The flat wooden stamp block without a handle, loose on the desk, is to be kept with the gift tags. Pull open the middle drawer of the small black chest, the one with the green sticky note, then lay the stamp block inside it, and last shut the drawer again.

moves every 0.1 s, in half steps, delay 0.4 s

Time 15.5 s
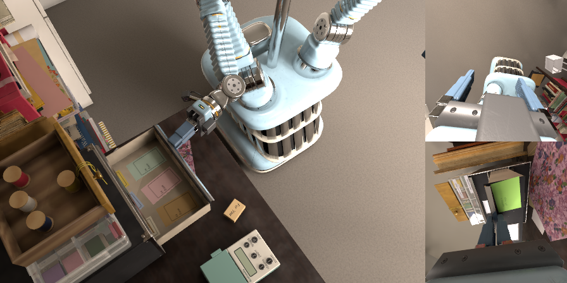C564 R470722354432500427500600500016e497704475 L663719427500600500416500446094e643699493

hold
hold
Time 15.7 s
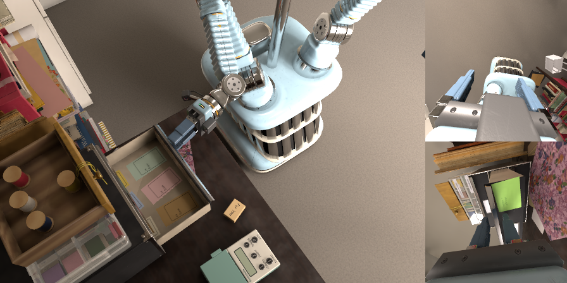C564 R470722355432500426500600500030e497704475 L663719427500600500416500446094e643699493

hold
R499498503
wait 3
R512496513
R528496523
R550494526505500503500
R565496522514498506540
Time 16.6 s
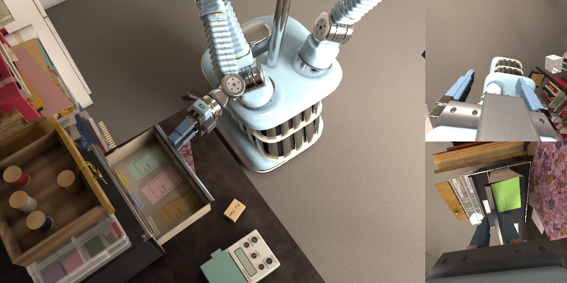C564 R470722355432500426500600500030e497704475 L663719427500600500416500446094e643699493

R571498507531496511540
R567500494545494517534
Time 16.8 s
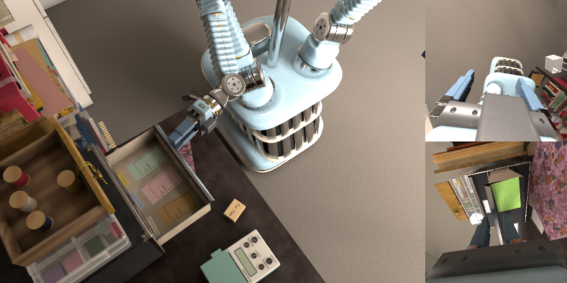C564 R471722355432500426500600500030e497704476 L663719427500600500416500446094e643699493

R561502481553492521500
R557504474555490523500
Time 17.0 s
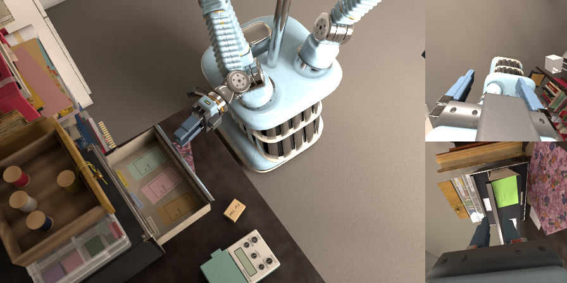C564 R476722358433500426499600501030e498705478 L663719427500600500416500446094e643699493

R551506469555486523500
R548508466555484523500
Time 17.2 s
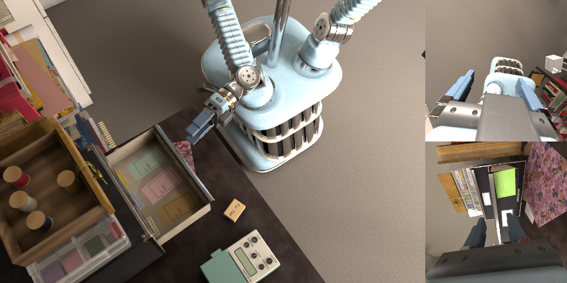C564 R483722359433505426495599511053e499704478 L663719427500600500416500446094e643699493

R547508462553480521500
R546510459553478521500
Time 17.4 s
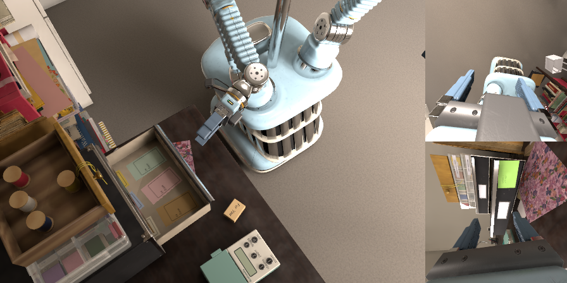C564 R490722357434514426487595529073e501703475 L663719427500600500416500446094e643699493

R541510458550476520500
R539512457550474520500
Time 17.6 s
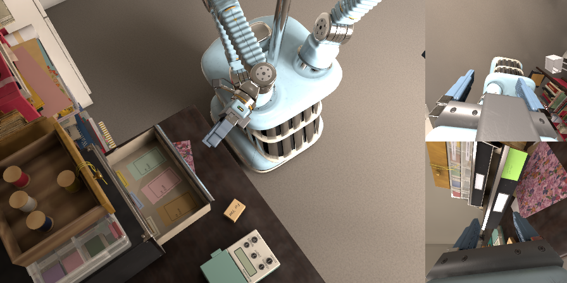C564 R495723354436523427479586546073e501701470 L663719427500600500416500446094e643699493

R538514453550470520500
R535516450550468520500
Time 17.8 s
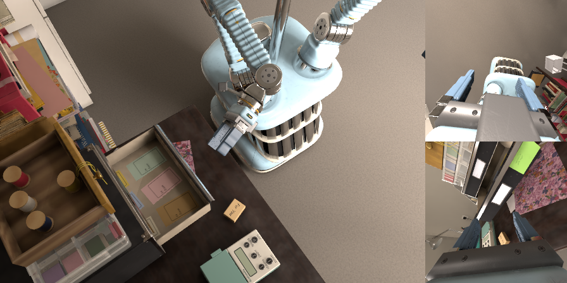C564 R500724350439533428469574560073e502699465 L663719427500600500416500446094e643699494

R530520447545466517500
R525522446545466516500
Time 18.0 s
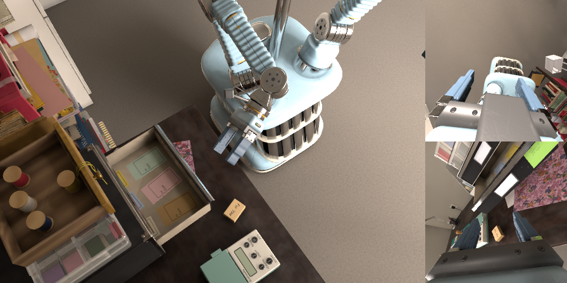C564 R505726346442542430459559569073e502698458 L663719427500600500416500446094e643699494

R516524449538468515500
R507524456531470513500
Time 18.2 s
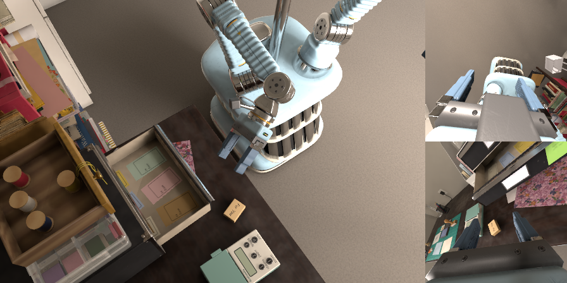C564 R509727341446550433448542574073e503698451 L663719427500600500416500446094e643699494

R498522465523476507500
R492516475516484505500
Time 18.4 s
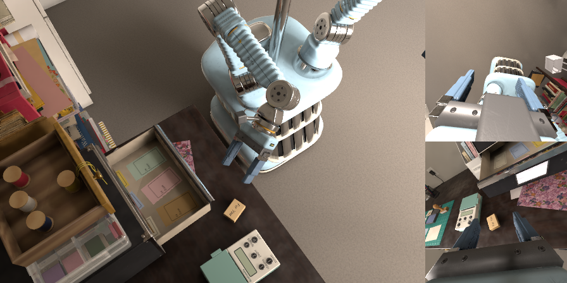C564 R512730335450558436437526573073e504698443 L663719427500600500416500446094e643699494

R494508487509492503500
hold
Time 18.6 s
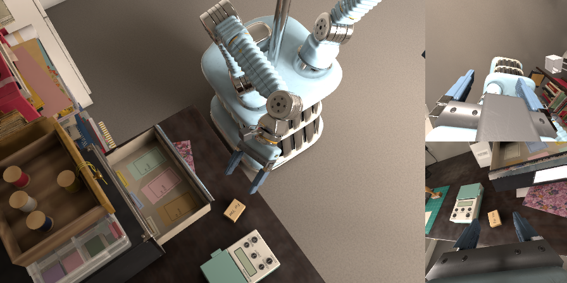C564 R514732329454565440428512568073e505698436 L663719427500600500416500446094e643699494

hold
hold
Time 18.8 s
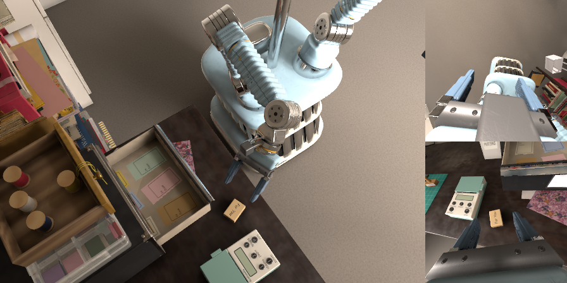C564 R514735325457569442422503562073e506699432 L663719427500600500416500446094e643699494

hold
R495510491497500499486
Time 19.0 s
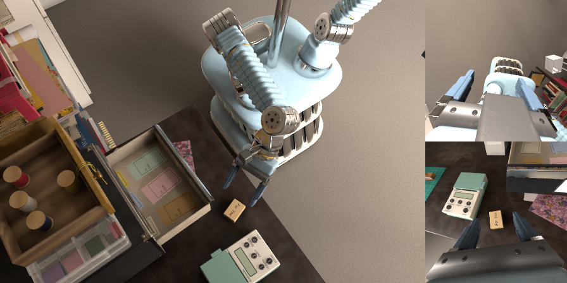C564 R513737324458571443419499559073e506699430 L663719427500600500416500446094e643699494

R492526480497502499500
R488544474
R488552476500504500500
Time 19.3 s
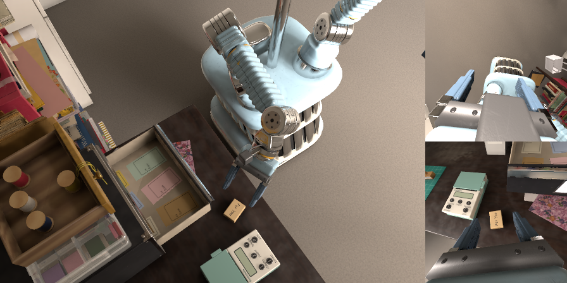C564 R513737324458571443419499559073e506699430 L663719427500600500416500446094e643699494

R488550483
R492540488
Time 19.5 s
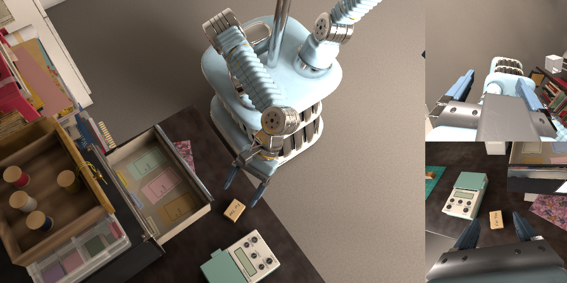C564 R513737323458571443419500559067e506699430 L663719427500600500416500446094e643699494

R494526494
R497514499500500500466
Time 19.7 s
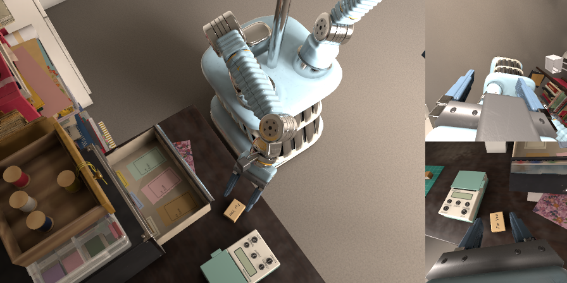C564 R512742320458571443420500560059e507699428 L663719427500600500416500446094e643699494

R500504500
R501500502
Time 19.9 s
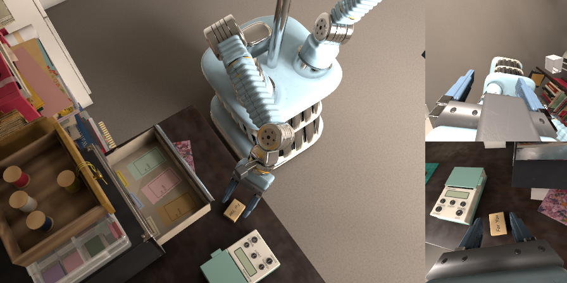C564 R511748318457571444421500561059e507700425 L663719427500600500416500446094e643699494

hold
hold
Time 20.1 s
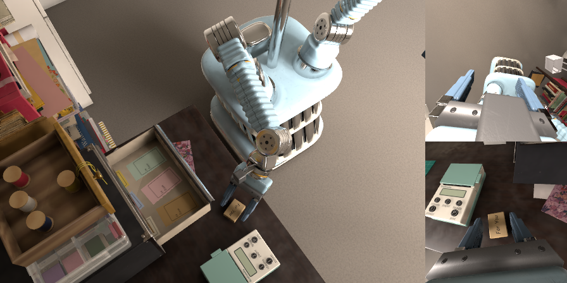C564 R510751317457571444421500561059e507700424 L663719427500600500416500446094e643699494

hold
hold
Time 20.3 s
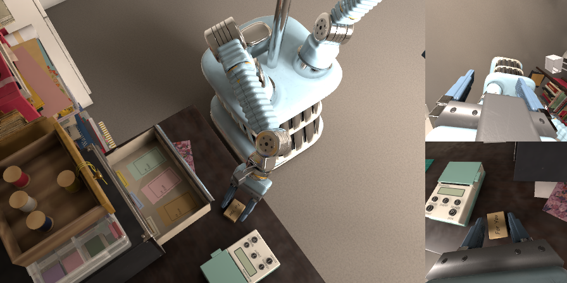C564 R510752317457571444421500561045e507700424 L663719427500600500416500446094e643699494

R502484512
R503466524
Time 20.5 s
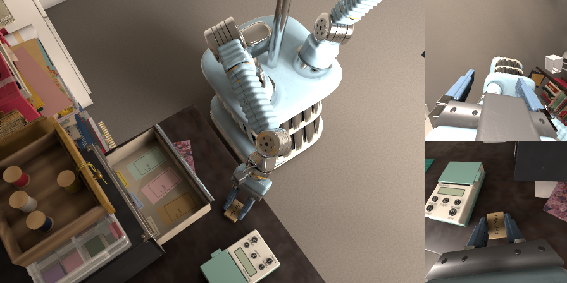C564 R510752317457570444421500561037e507700424 L663719427500600500416500446094e643699494

R501440535
R495422539
R489406539
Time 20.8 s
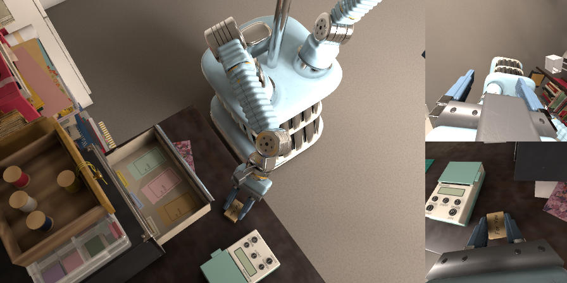C564 R510752317457571444421500561037e507700424 L663719427500600500416500446094e643699494

R483398539
R474394537
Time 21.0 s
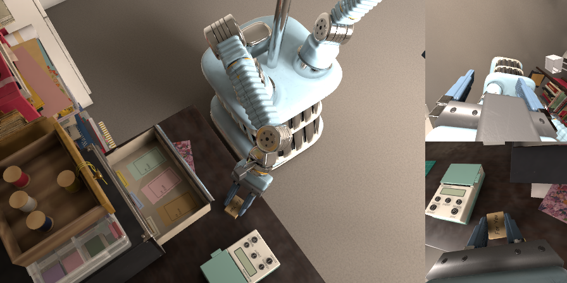C564 R511748320457571444421500561037e507700426 L663719427500600500416500446094e643699494

R465396536
R454400533500502500500
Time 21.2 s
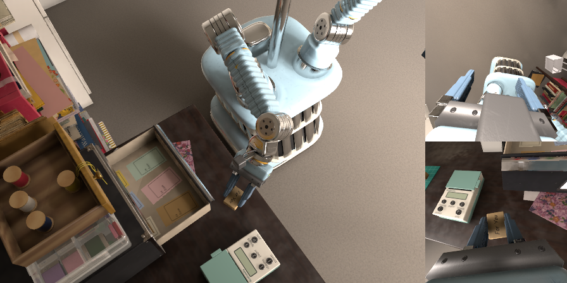C564 R510740324457571444421500561037e506699430 L663719427500600500416500446094e643699494

R443408532
R425422527
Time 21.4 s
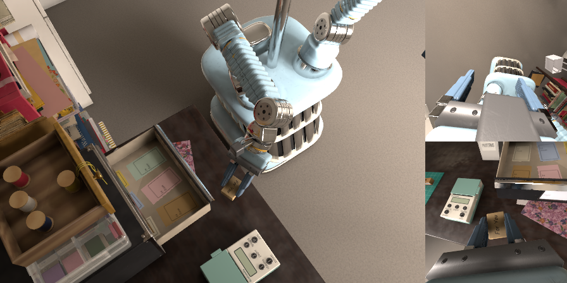C564 R508729327457571444421500561037e505698434 L663719427500600500416500446094e643699494

R408442522498502501500
R395468514
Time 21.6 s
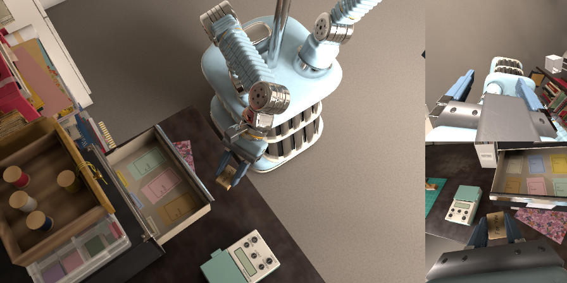C564 R504719331457571444421501561037e504698437 L663719427500600500416500446094e643699494

R393494506
R401512499499502503500
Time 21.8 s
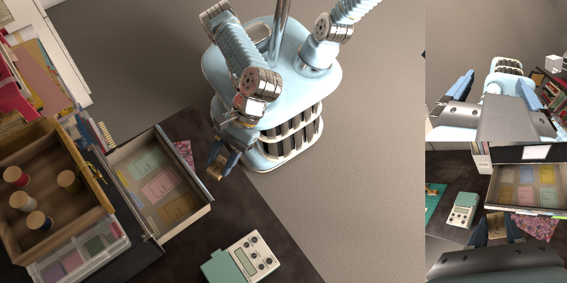C564 R498710334457571444421501561037e504698438 L663719427500600500416500446094e643699494

R419518496
R442518495
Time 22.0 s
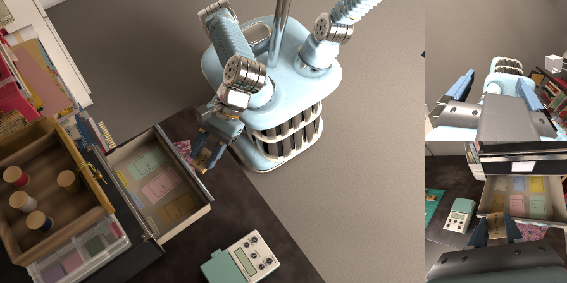C564 R488705336457571444421501562037e503698439 L663719427500600500416500446094e643699494

R459514496
R479508500
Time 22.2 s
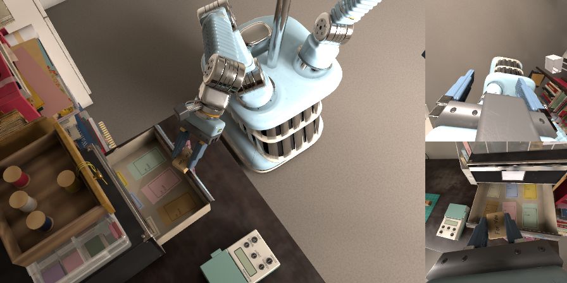C564 R477706336457571444421501562037e502698440 L663719427500600500416500446094e643699494

R492500502500500500500
hold
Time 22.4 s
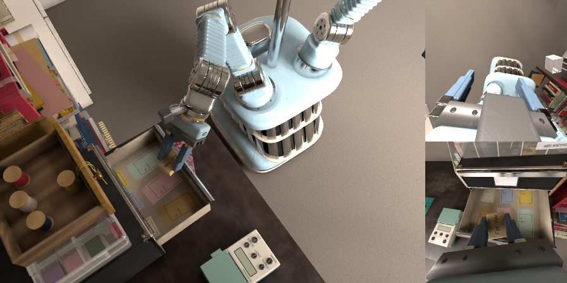C564 R469708335456571444422500562037e502699441 L663719427500600500416500446094e643699494

R501496502
hold
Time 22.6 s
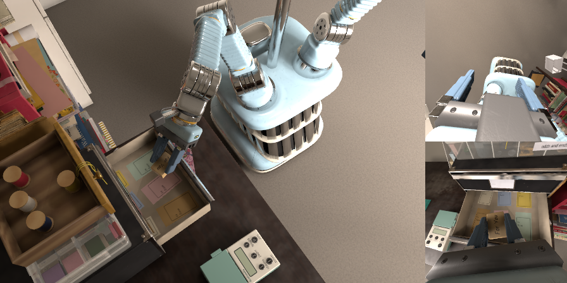C564 R465710334456570444422500562037e501699440 L663719427500600500416500446094e643699494

hold
R487498498
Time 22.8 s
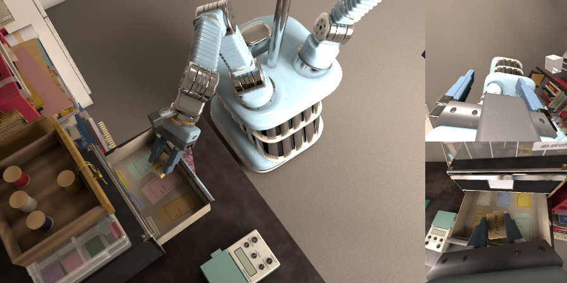C564 R465710335456571444422500562037e501699441 L663719427500600500416500446094e643699494

R470502490
R452512486
R445520484
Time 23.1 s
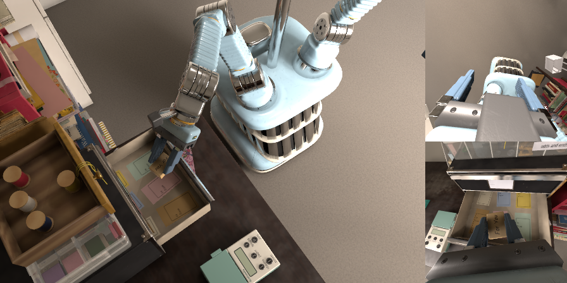C564 R465710334456571445422500562037e501699440 L663719427500600500416500446094e643699494

R443534486
R445544486
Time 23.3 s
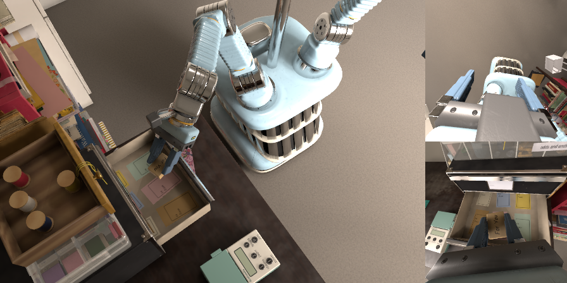C564 R463710334456571445422500562037e501699440 L663719427500600500416500446094e643699494

R454552487
R462554487501502502500
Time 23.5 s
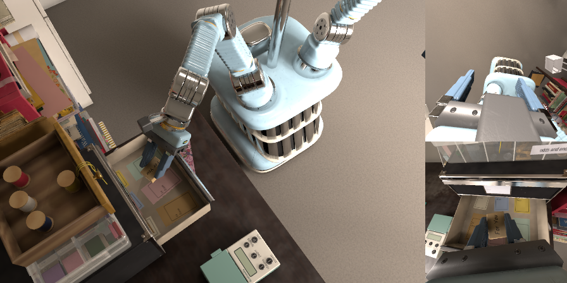C564 R458712332456571445422500562037e501699438 L663719427500600500416500446094e643699494

R476548489
R484538490500500500500
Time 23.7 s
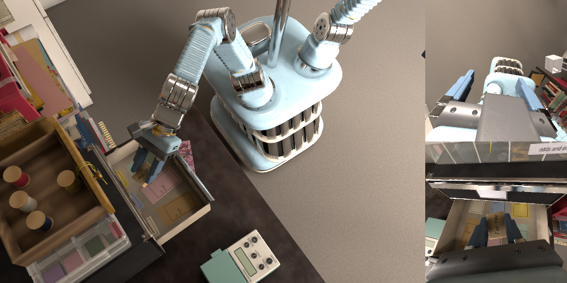C564 R452716330456571445422500562037e501699436 L663719427500600500416500446094e643699494

R490524495
R495514497
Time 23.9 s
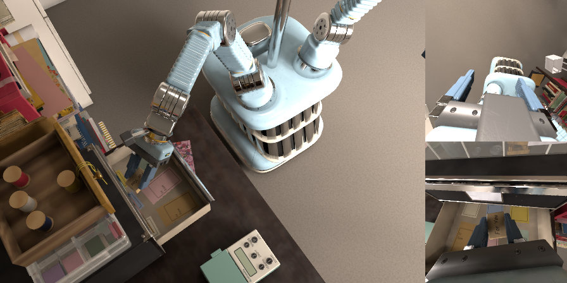C564 R448722329456571445422500563037e501700434 L663719427500600500416500446094e643699494

R497506499
R500502500500500500518
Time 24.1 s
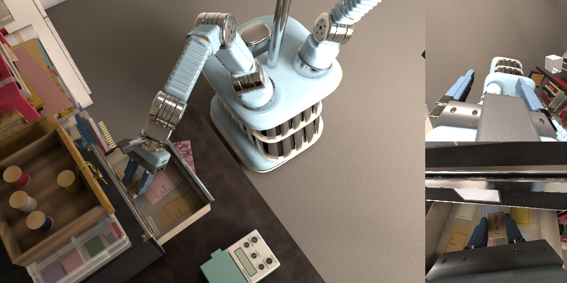C564 R445727327455571445422500563037e501700433 L663719427500600500416500446094e643699494

R501498504
hold
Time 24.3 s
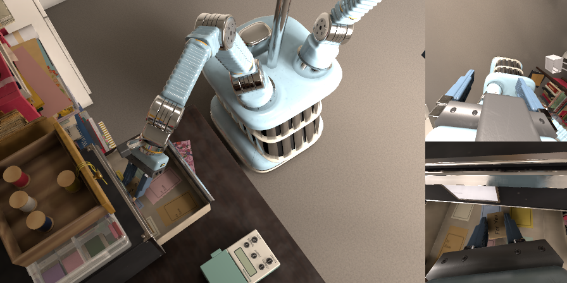C564 R444730326456571445422500563037e501700432 L663719427500600500416500446094e643699494

hold
hold
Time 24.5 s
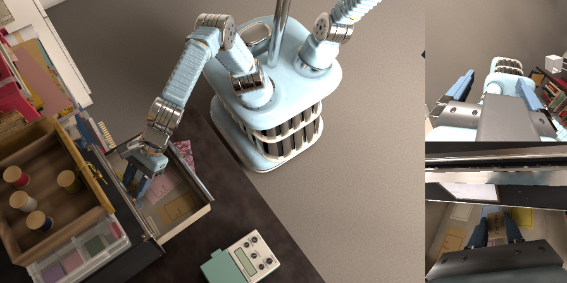C564 R444731326456571445422500563038e501700431 L663719427500600500416500446094e643699494

hold
hold
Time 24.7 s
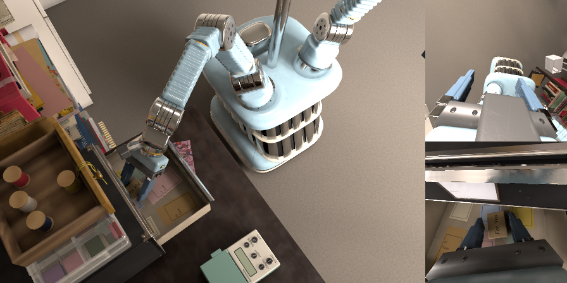C564 R444731326456571445422500563055e500700432 L663719427500600500416500446094e643699494

R506482506
R510468514
R520452523
R527440532
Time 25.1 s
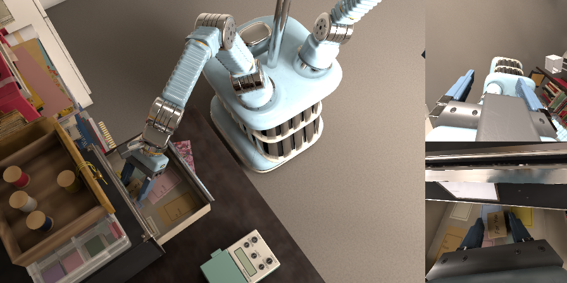C564 R444731326456571445422500563055e500700432 L663719427500600500416500446094e643699494

R541432544498500501500
R552434553497502503500
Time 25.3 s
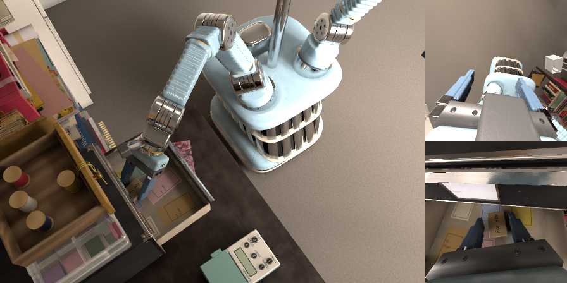C564 R445729327456571445422500563055e500700432 L663719427500600500416500446094e643699494

R562444558494502506500
R569456560490504509460e510494579
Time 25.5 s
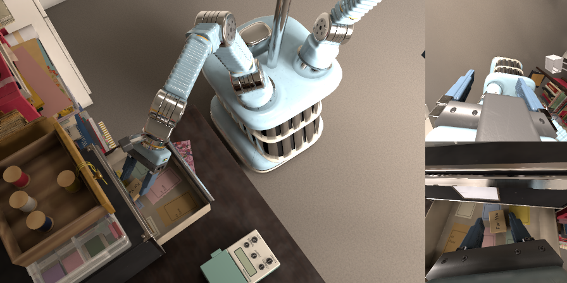C564 R447725329456571445422500563055e500700434 L663719427500600500416500446094e643699494

R573472561487504512460e516496585
R577486560485506513469
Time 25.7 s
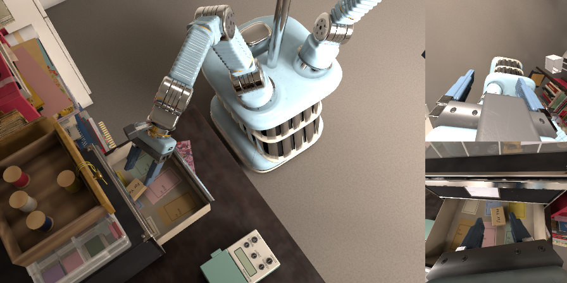C564 R451718334455570444422500563055e500699438 L663719427500600500416500446094e643699494

R578506557483506514500
R573526553484506515500
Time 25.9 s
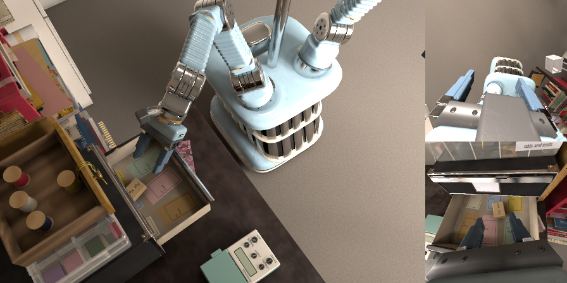C564 R458713339453567443423500563053e500699445 L663719427500600500416500446094e643699493

R562550546482506516500
R548564533482506516500
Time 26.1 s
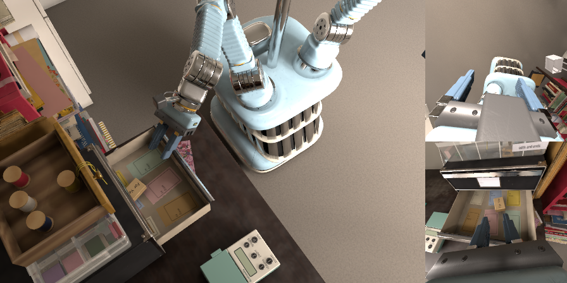C564 R465710346449562441424499565024e502698454 L663719427500600500416500446094e643699493

R521572514483504514500
R495566497486504510500
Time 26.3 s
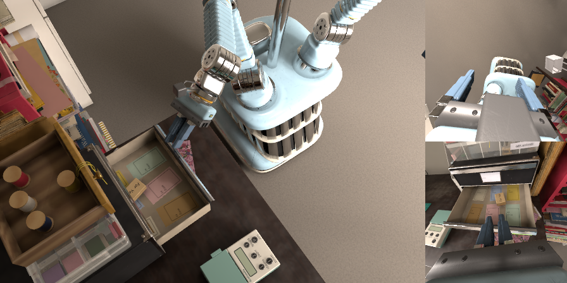C564 R473712351444555438426499567014e504699463 L663719427500600500416500446094e643699493

R476548484492502507500
R469526480
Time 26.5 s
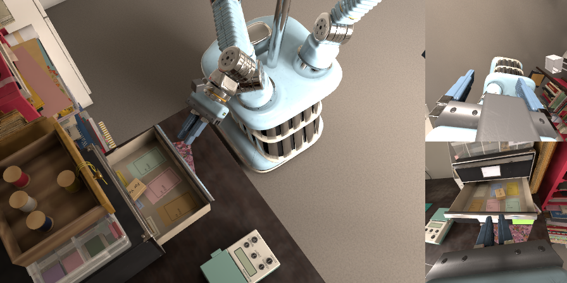C564 R479717356439547436427499568014e507699471 L663719427500600500416500446094e643699493

R469510480
R472500484
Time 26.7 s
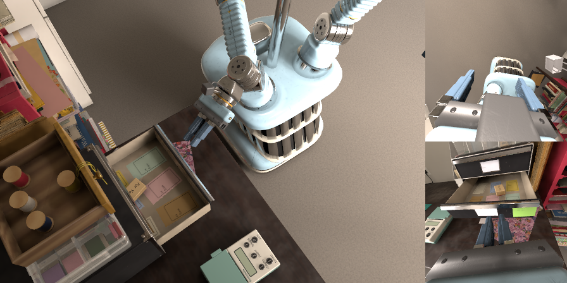C564 R481725356436540434428500569014e510700474 L663719427500600500416500446094e643699493

R469498480
R461496474
